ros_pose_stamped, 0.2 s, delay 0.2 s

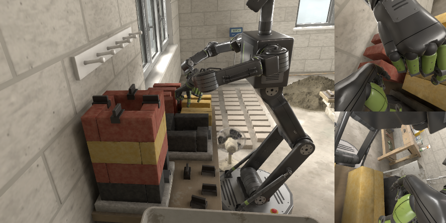R 372 -159 177, 28 26 -92, -66 75 1, 44, tips 15 6 125, 15 87 126, 6 43 74, -10 40 66, -21 39 60. L 444 -91 180, 11 10 -99, -66 75 0, 44, tips 15 -7 124, 15 -87 125, 6 -43 74, -10 -40 66, -21 -39 59. Base. Camera 511 1293 813, 2 -90 -44, -100 1 -7
right_pose: {position: {x: 0.3723, y: -0.1587, z: 0.1774}, orientation: {x: -0.348, y: 0.917, z: 0.073, w: 0.182}}
right_gripper: {position: 0.0439}
right_thumb: {thumb_x: 0.0148, thumb_y: 0.0062, thumb_z: 0.1247}
right_index: {index_x: 0.0153, index_y: 0.0868, index_z: 0.1258}
right_middle: {middle_x: 0.0064, middle_y: 0.0433, middle_z: 0.0743}
right_ring: {ring_x: -0.0098, ring_y: 0.0402, ring_z: 0.0661}
right_little: {little_x: -0.0210, little_y: 0.0393, little_z: 0.0595}
left_pose: {position: {x: 0.4440, y: -0.0911, z: 0.1798}, orientation: {x: -0.350, y: 0.934, z: 0.027, w: 0.069}}
left_gripper: {position: 0.0436}
left_thumb: {thumb_x: 0.0151, thumb_y: -0.0066, thumb_z: 0.1244}
left_index: {index_x: 0.0147, index_y: -0.0871, index_z: 0.1254}
left_middle: {middle_x: 0.0065, middle_y: -0.0432, middle_z: 0.0743}
left_ring: {ring_x: -0.0097, ring_y: -0.0399, ring_z: 0.0659}
left_little: {little_x: -0.0215, little_y: -0.0395, little_z: 0.0593}
base: {forward: 0.0000, left: 0.0000, turn_left: 0.000}

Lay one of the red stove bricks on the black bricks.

right_pose: {position: {x: 0.3726, y: -0.1583, z: 0.1774}, orientation: {x: -0.348, y: 0.917, z: 0.073, w: 0.182}}
right_gripper: {position: 0.0443}
right_thumb: {thumb_x: 0.0148, thumb_y: 0.0063, thumb_z: 0.1247}
right_index: {index_x: 0.0153, index_y: 0.0867, index_z: 0.1258}
right_middle: {middle_x: 0.0064, middle_y: 0.0433, middle_z: 0.0744}
right_little: {little_x: -0.0216, little_y: 0.0394, little_z: 0.0590}
left_pose: {position: {x: 0.4443, y: -0.0906, z: 0.1798}, orientation: {x: -0.350, y: 0.934, z: 0.026, w: 0.069}}
left_gripper: {position: 0.0434}
left_thumb: {thumb_x: 0.0149, thumb_y: -0.0062, thumb_z: 0.1244}
left_index: {index_x: 0.0147, index_y: -0.0872, index_z: 0.1254}
left_middle: {middle_x: 0.0057, middle_y: -0.0431, middle_z: 0.0741}
left_ring: {ring_x: -0.0098, ring_y: -0.0399, ring_z: 0.0660}
left_little: {little_x: -0.0214, little_y: -0.0395, little_z: 0.0593}
base: {forward: -0.0003, left: -0.0008, turn_left: -0.138}
